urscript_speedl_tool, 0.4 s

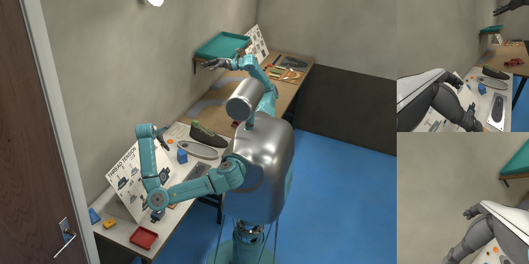R 64 851 1762, -90 15 -41, -38 22 90, 96, tips 15 -12 123, 21 106 124, 4 106 125. L -143 1048 1362, 47 86 21, 42 0 -91, 93, tips 15 7 124, 21 -101 126, 4 -101 126. Base. Camera 1405, 1 59 81, 100 -2 0

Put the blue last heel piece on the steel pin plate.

speedl(in_tool([0.000, 0.000, 0.000, 0.00, 0.00, 0.00]), a=5) # right
rq_move(0) # right
set_thumb([0.000, 0.000, 0.000]) # right
set_index([0.000, 0.000, 0.000]) # right
set_middle([0.000, 0.000, 0.000]) # right
speedl(in_tool([0.029, -0.055, 0.091, -0.24, -0.48, 0.54]), a=5) # left
rq_move(9) # left
set_thumb([0.000, 0.000, 0.000]) # left
set_index([0.000, 0.000, 0.000]) # left
set_middle([0.000, 0.000, 0.000]) # left
set_base([0.000, 0.000, 0.000])
